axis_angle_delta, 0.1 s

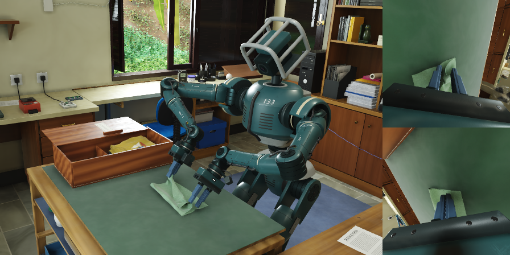R 444 -158 47, 60 1 -80, -80 0 -60, 2. L 483 78 45, 67 1 -74, 72 -27 64, 23. Base. Camera 1230 1089 764, -55 -77 -32, -82 57 3

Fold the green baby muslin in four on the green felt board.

right position: 0.0 0.0 0.0; rotation: -0.24 -0.97 0.00 0.1; gripper: 0.0
left position: -0.7 0.5 0.5; rotation: -0.60 0.80 0.00 2.1
base: 0.0 0.0 0.0
